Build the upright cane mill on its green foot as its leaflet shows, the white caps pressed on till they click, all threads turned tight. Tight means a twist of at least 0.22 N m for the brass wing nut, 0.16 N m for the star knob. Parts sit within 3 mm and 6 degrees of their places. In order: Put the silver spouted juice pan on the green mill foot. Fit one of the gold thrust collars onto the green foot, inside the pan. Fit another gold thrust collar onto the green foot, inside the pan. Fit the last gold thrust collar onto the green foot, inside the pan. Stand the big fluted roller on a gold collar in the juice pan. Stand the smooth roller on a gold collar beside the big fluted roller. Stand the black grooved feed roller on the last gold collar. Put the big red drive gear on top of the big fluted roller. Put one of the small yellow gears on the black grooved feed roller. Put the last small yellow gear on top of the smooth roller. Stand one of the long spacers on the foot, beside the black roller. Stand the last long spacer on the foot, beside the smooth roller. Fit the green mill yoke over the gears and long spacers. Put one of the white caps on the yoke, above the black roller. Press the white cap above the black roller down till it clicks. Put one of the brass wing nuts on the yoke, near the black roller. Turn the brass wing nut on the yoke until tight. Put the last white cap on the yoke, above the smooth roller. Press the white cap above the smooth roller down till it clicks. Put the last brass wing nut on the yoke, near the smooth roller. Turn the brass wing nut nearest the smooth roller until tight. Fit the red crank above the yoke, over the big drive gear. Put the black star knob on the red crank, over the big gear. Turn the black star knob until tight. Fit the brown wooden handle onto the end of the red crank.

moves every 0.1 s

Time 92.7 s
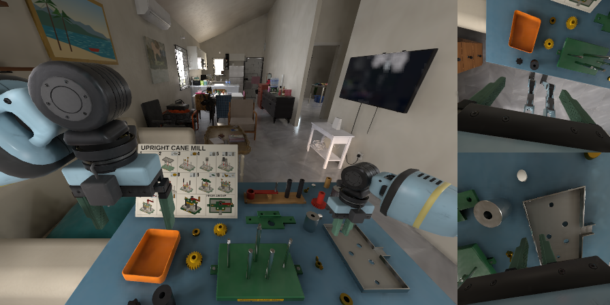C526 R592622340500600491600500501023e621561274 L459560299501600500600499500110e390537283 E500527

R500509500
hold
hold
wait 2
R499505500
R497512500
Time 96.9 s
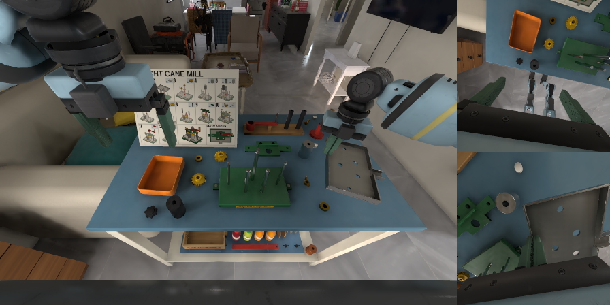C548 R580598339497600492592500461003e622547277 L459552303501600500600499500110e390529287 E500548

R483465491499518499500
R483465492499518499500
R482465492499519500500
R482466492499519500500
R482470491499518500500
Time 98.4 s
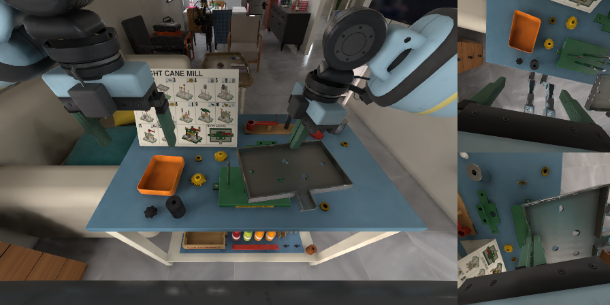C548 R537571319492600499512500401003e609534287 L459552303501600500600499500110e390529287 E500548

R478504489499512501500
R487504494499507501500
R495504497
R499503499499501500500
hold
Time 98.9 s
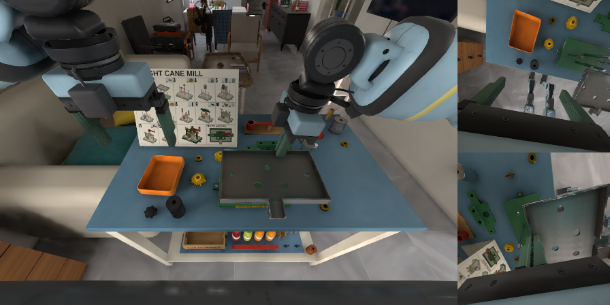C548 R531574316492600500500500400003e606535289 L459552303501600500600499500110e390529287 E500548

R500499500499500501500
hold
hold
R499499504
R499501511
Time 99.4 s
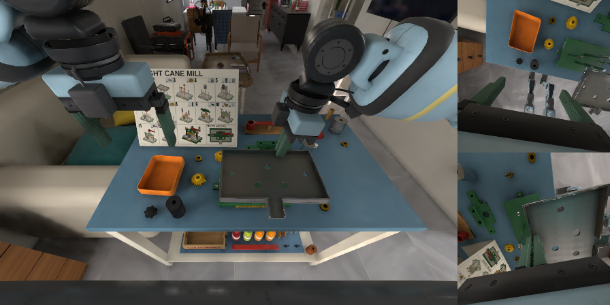C548 R530574317491600499500499400003e606535290 L459552303501600500600499500110e390529287 E500548

R498503520498500500500
R498504528e487498507
R497504532
R497504532500499500500
R498505528499499500500
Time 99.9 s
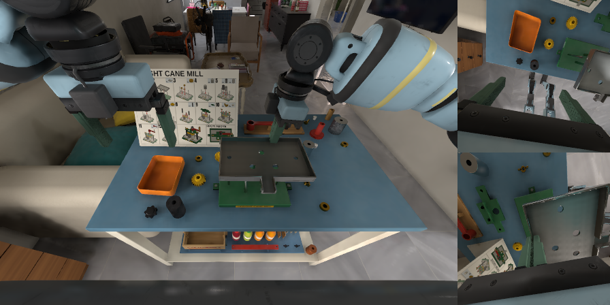C548 R529577331492600498500498400003e599535293 L459552303501600500600499500110e390529287 E500548

R498505523
R499504514
R499503506
hold
hold
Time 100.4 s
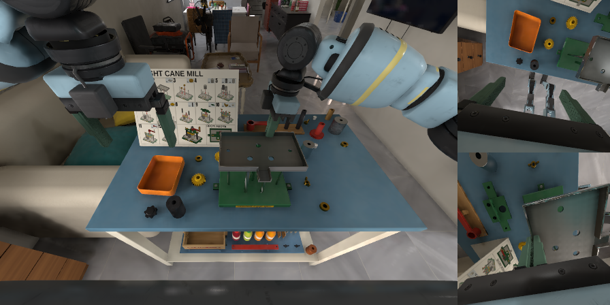C548 R529579338492600498501498400003e595537295 L459552303501600500600499500110e390529287 E500548

hold
R500500500
R501502500
R501504500
R500504500
R500504500
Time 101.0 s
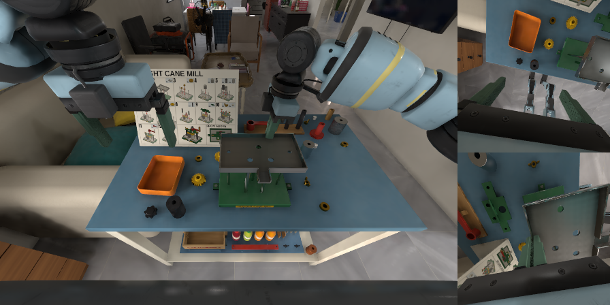C548 R529581338492600498501498400003e595538295 L459552303501600500600499500110e390529287 E500548

R500504500
R500505500
R500505499
R500504499
R500504500
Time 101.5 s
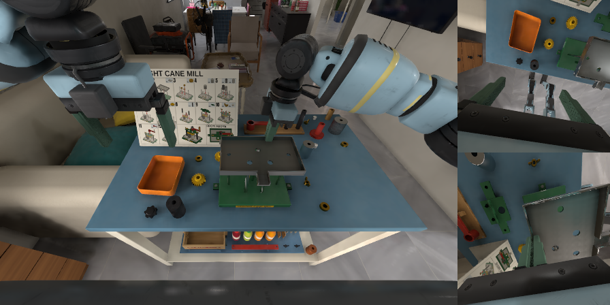C548 R529584338492600498501498400003e596539295 L459552303501600500600499500110e390529287 E500548

R499504500
R499504500
R500505499
R500505499500501500500
R500504500
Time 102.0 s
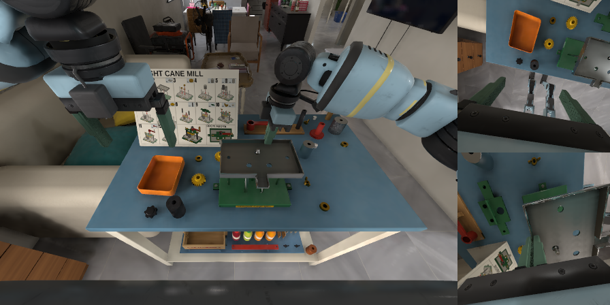C548 R529587338492600498500498400003e596541295 L459552303501600500600499500110e390529287 E500548

R500504500
R500505500
R500505500
R500504500
R500504500
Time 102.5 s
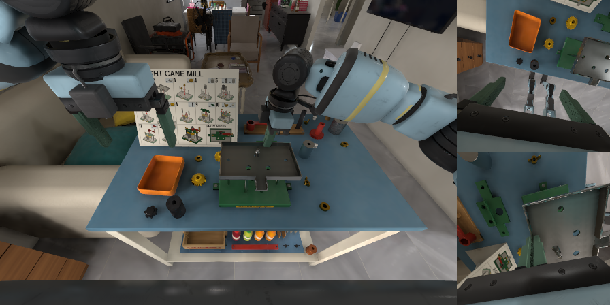C548 R529590338493600498500498400003e596542295 L459552303501600500600499500110e390529287 E500548

R500504500
R500505500
R500505500
R500504500
R500504500
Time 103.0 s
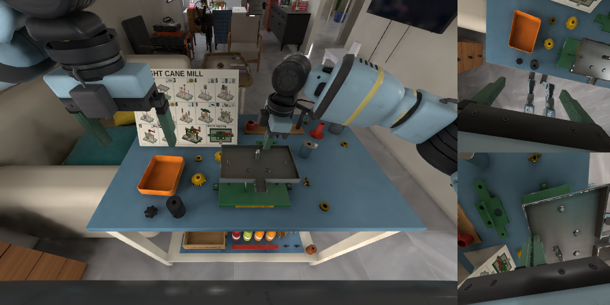C548 R529593338493600498500498400003e596544295 L459552303501600500600499500110e390529287 E500548

R500504500
R500505500
R500505500
R500499500499500500500
R500497500500500499500
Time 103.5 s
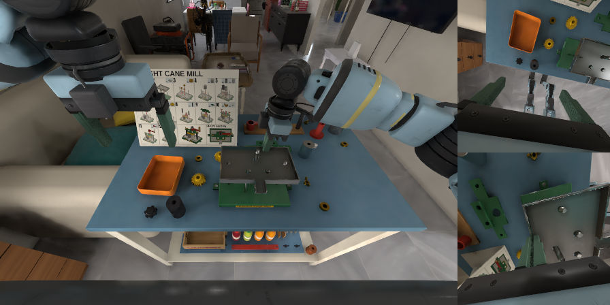C548 R529594338491600497500497400003e596545295 L459552303501600500600499500110e390529287 E500548

hold
R500499500
hold
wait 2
R500498500
R500496500
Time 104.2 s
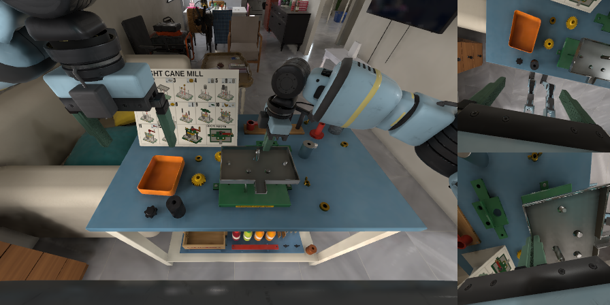C548 R529594338492600498500498400003e596545295 L459552303501600500600499500110e390529287 E500548

R500495500
R500495500
hold
R500498500
hold
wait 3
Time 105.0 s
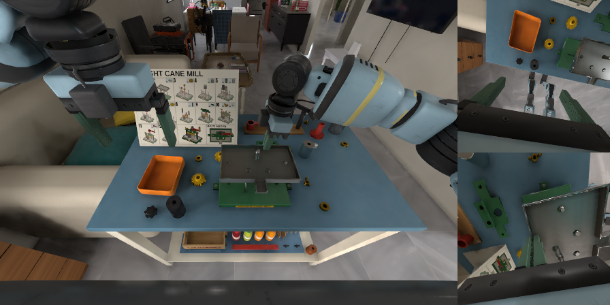C548 R529593338492600498500498400003e596544295 L459552303501600500600499500110e390529287 E500548

R500499499500500500500
hold
R500499499500500499500
R500500499
R500501499
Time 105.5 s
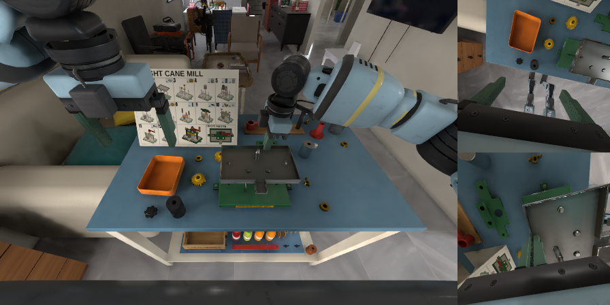C548 R529593338494600499500499400003e596544295 L459552303501600500600499500110e390529287 E500548

R500502499
R500503499
R500504500
R500504500
R500503500
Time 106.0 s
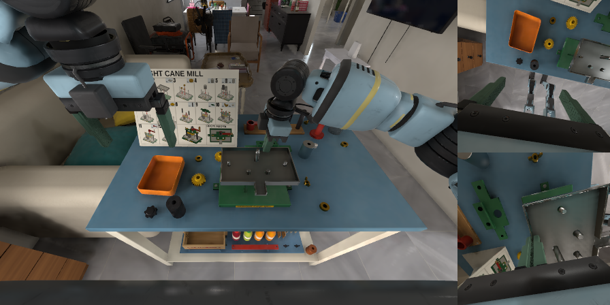C548 R529595338494600499500499400003e596545295 L459552303501600500600499500110e390529287 E500548

hold
hold
hold
R500506499
R500514499
R500523500
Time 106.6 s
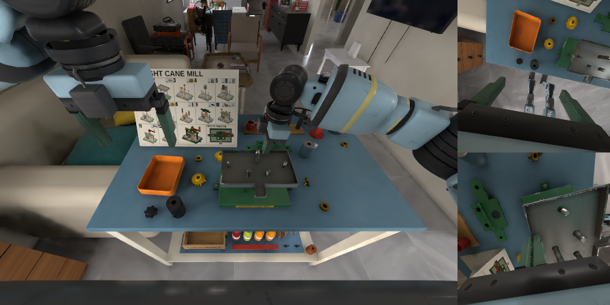C548 R529599338494600499500499400003e597547295 L459552303501600500600499500110e390529287 E500548

R499528500
R499531500
R500530500e499512499
R500528500
R500525499
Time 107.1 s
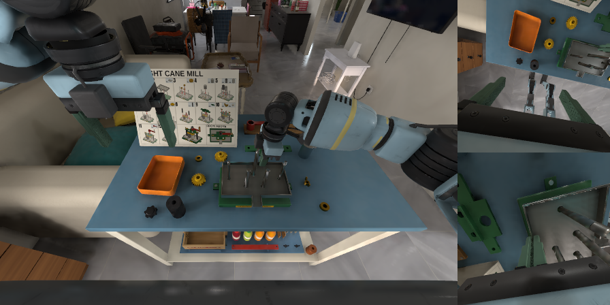C548 R529615338494600499501499400003e596555294 L459552303501600500600499500110e390529287 E500548

R500517499
R500508500
R500502500
hold
R500499500
hold
R500500500500500500511
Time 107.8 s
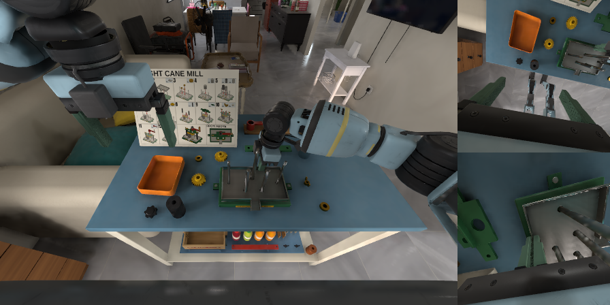C548 R529620338494600499501499400003e595557294 L459552303501600500600499500110e390529287 E500548

hold
hold
hold
hold
hold
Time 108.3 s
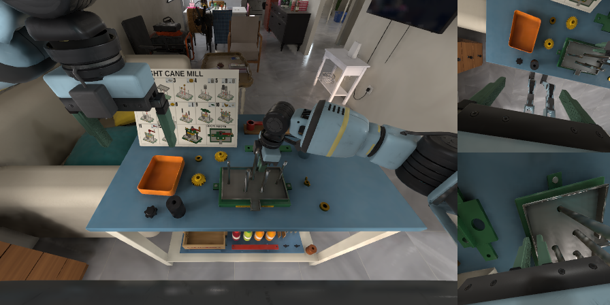C548 R529620338494600499501499400014e595557294 L459552303501600500600499500110e390529287 E500548

hold
hold
R500494499 L496503498501501500500
R500486499 L490508496e488499491
R500474500 L481515494502502500500e477495481
R499465500 L475520491503503500500e468496473
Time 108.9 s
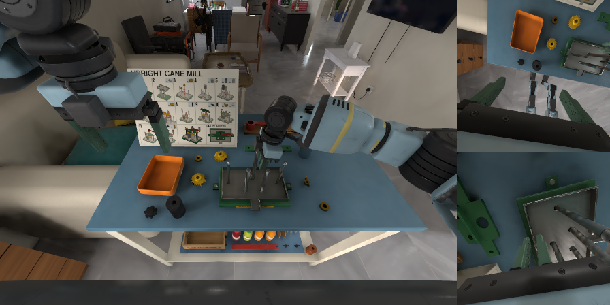C548 R529614338494600499501499400014e596555294 L455556301501600502600499498110e385529283 E500548

R499459500 L470523489504504500500e465497467
R500459499 L469525489504504500500e467503466
R500457500 L470525489504504499500
R499458500500499500503 L470526488504505499500
R495460501500495498500 L470525488504505500500
